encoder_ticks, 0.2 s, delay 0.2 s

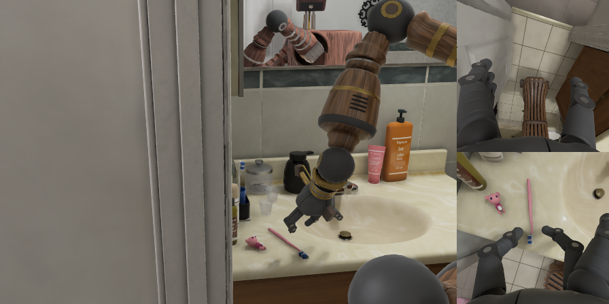R joints -46 132 115 -110 56 48, 440 -542 81, 3 -54 -84, -98 -20 9, 31, tips 0 -26 145, 23 102 129, 0 23 147, -23 102 129. L joints 52 -16 62 -11 -114 99, 679 81 114, 0 0 -100, 0 -100 0, 126, tips 0 76 145, 23 -74 147, 0 -74 147, -23 -74 147. Torso joints 758. Camera 896 323 568, -28 -91 -29, -95 30 -1
1521,3553,3355,793,2683,2600,31,0,-26,145,23,102,129,0,23,147,-23,102,129,2641,1860,2748,1922,746,3169,126,0,76,145,23,-74,147,0,-74,147,-23,-74,147,758

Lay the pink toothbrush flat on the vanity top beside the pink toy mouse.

1585,3506,3403,743,2739,2594,31,0,-25,145,23,102,129,0,23,147,-23,102,129,2641,1861,2748,1923,746,3169,126,0,76,145,23,-74,147,0,-74,147,-23,-74,147,758
